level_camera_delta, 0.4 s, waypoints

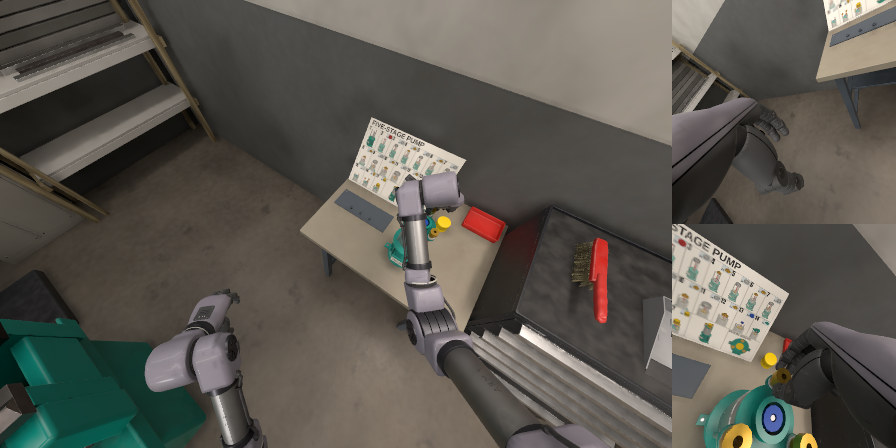R 302 591 385, -1 100 0, 78 1 63, 17, tips 13 30 124, 22 62 125, 5 63 125, -12 43 56, -28 40 51. L -285 659 81, -5 100 -2, 12 -2 -99, 60, tips 15 -10 125, 24 -84 126, 5 -84 125, -14 -85 122, -36 -84 109. Base. Camera 1643, 0 87 49, 100 0 0

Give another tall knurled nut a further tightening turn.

R501500500500499500503t498499500i500501500m500502500r500499501l500500500 L500499501500500500501t500500500i500500500r500500500l500500500 B500500500
